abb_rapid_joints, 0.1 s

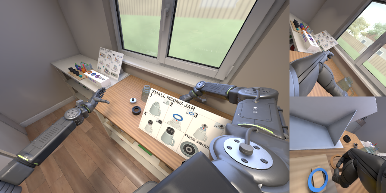R joints 66 81 -95 65 142 -62 -101, 413 -530 872, 0 0 -100, 48 88 0, 0, tips 14 30 90, 16 46 92, 6 37 54, -9 36 48, -18 34 44. L joints 57 25 -69 78 141 -9 7, 619 -64 1042, -6 -100 -7, -100 6 0, 81, tips 13 31 89, 18 -110 90, 4 -111 91, -10 -111 88, -25 -104 72. Torso joints 756. Base. Head -29 43. Camera 125 -43 1432, 64 -36 -68, -49 -87 0
T_ROB_R: MoveAbsJ [65.8,81.2,-95.4,64.8,141.8,-61.9,-100.8], vmax, fine, tool0;
T_ROB_R: g_MoveTo 0.0;
T_ROB_R: Set_thumb [14.3,29.5,90.5];
T_ROB_R: Set_index [15.6,45.6,91.6];
T_ROB_R: Set_middle [5.7,37.1,53.9];
T_ROB_R: Set_ring [-8.8,35.7,48.1];
T_ROB_R: Set_little [-18.1,34.3,43.8];
T_ROB_L: MoveAbsJ [56.6,25.3,-69.3,78.2,140.5,-8.9,6.5], vmax, fine, tool0;
T_ROB_L: g_MoveTo 80.6;
T_ROB_L: Set_thumb [12.6,30.8,89.0];
T_ROB_L: Set_index [18.0,-109.7,89.8];
T_ROB_L: Set_middle [3.9,-110.7,90.5];
T_ROB_L: Set_ring [-10.4,-110.7,87.5];
T_ROB_L: Set_little [-25.5,-103.6,71.8];
Set_torso [756.2];
Set_base [0.0,0.0,0.0];
Set_head [-29.4,42.5];

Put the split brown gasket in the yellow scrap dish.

T_ROB_R: MoveAbsJ [65.4,81.7,-95.4,65.8,141.7,-62.4,-101.3], vmax, fine, tool0;
T_ROB_R: g_MoveTo 0.4;
T_ROB_R: Set_thumb [14.8,33.3,88.1];
T_ROB_R: Set_index [16.7,42.0,89.5];
T_ROB_R: Set_middle [5.7,37.1,53.8];
T_ROB_R: Set_ring [-9.0,35.9,47.8];
T_ROB_R: Set_little [-17.8,34.3,43.8];
T_ROB_L: MoveAbsJ [56.7,25.3,-69.4,78.2,140.5,-8.8,6.5], vmax, fine, tool0;
T_ROB_L: g_MoveTo 80.1;
T_ROB_L: Set_thumb [11.8,31.4,89.1];
T_ROB_L: Set_index [18.0,-109.6,90.0];
T_ROB_L: Set_middle [3.9,-110.8,90.5];
T_ROB_L: Set_ring [-10.3,-110.6,87.4];
T_ROB_L: Set_little [-26.2,-105.2,69.2];
Set_head [-29.2,42.5];
